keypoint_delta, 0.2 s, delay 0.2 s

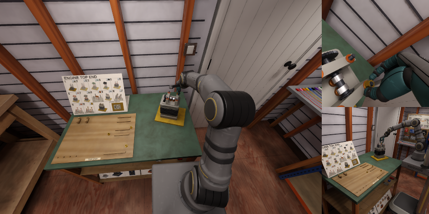R 114 518 572, 0 100 -1, -3 1 100, 8, tips 11 26 105, 15 54 106, 6 38 59. Base. Camera 746, 0 76 65, 100 0 0

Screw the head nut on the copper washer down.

R500500500500500508500500492t496511499i505490498m500500499 B500500500
